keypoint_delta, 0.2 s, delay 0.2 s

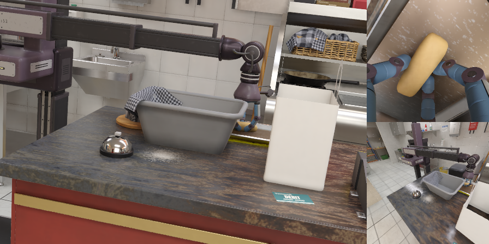R 238 388 1544, 0 100 0, -5 0 -100, 25, tips 0 -33 146, 12 8 145, -12 7 146. Camera 1335, 3 25 97, 99 -11 0

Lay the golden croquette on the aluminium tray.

R500500500500500505500500496t500498500i501501500m499501500
